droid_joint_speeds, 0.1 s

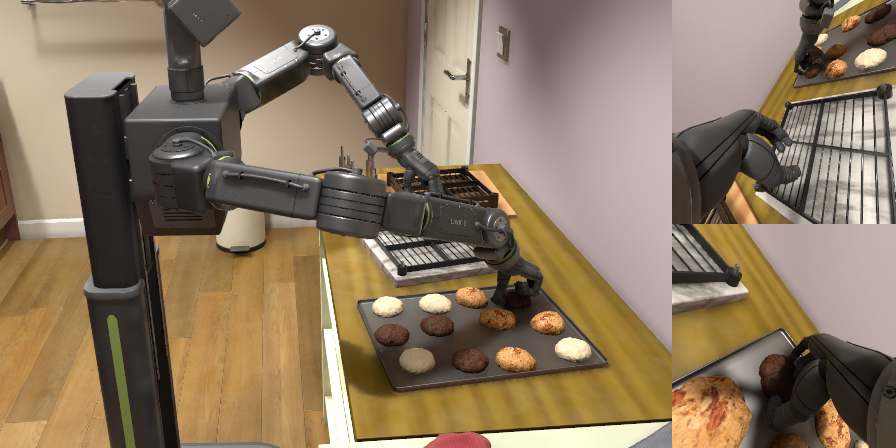R joints 93 33 -115 74 86 -33 22, 657 -150 868, 0 0 -100, 89 45 0, 32, tips 13 9 92, 13 71 93, 5 37 59, -8 33 53, -18 33 47. L joints 117 45 -124 118 66 -42 59, 510 110 963, 1 -1 -100, -88 47 -2, 26, tips 12 -20 104, 20 -58 105, 6 -58 105, -9 -34 52, -18 -33 48. Torso joints 689. Camera 319 -1362 1551, 0 92 -39, 100 -1 -1

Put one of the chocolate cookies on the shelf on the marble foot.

[0.25, -0.09, -0.11, 0.17, 0.13, -0.07, 0.06, 0.79, 0.000, 0.000, 0.000, 0.000, 0.000, 0.000, 0.000, 0.000, 0.000, 0.001, -0.001, -0.014, 0.007, 0.001, -0.011, 0.13, 0.87, 0.14, 0.31, 0.48, -0.25, -1.03, 0.67, 0.000, 0.000, 0.000, 0.000, 0.000, 0.000, 0.000, 0.000, 0.000, 0.000, 0.000, 0.000, -0.004, -0.003, 0.012, 0.009]
